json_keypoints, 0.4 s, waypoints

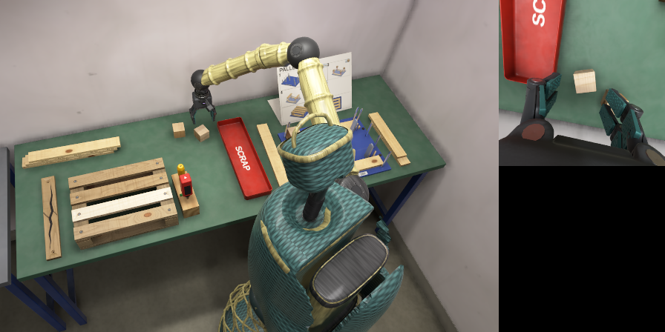R 845 -184 144, -1 -1 -100, 41 91 -1, 78. Base. Camera -232 554 1568, 41 -42 -81, -63 -77 7
{"arm": {"points": [847.0, -183.1, 263.8, 825.1, -229.1, 144.5, 865.6, -139.5, 143.1]}, "base": [0.0, 0.0, 0.000]}

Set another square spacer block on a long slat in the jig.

{"arm": {"points": [913.2, -102.2, 227.3, 891.7, -147.9, 107.8, 933.5, -58.9, 106.7]}}
